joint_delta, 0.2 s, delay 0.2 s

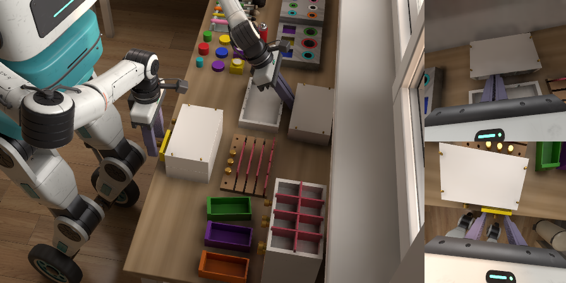R joints 94 18 -110 112 -96 71 81, 364 -33 70, 5 1 -100, 24 -97 1, 52. L joints 59 47 -78 91 -144 62 68, 612 299 22, 56 13 -82, 22 -98 0, 3. Torso joints 348. Base. Camera 871 -745 1090, -28 58 -76, 90 44 0

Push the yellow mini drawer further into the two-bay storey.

R499497502487504500489497 L500499500499500500500497 B500500500
